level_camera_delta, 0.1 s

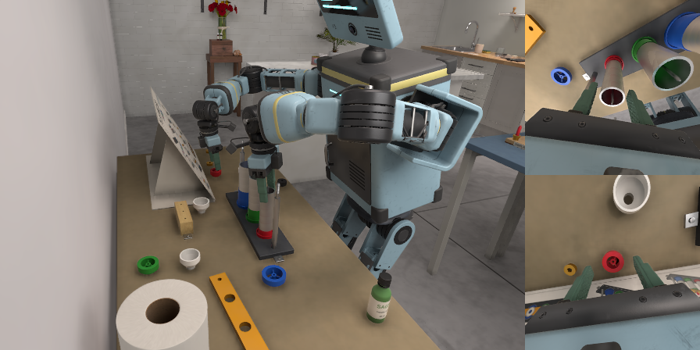R -155 568 1230, 14 99 5, 35 0 -94, 72. L 34 473 842, 14 99 -5, 35 0 94, 53. Base. Camera 1513, 2 45 89, 100 -4 0

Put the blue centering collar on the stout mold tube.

R500500500 L500462498500500500535 B500500500
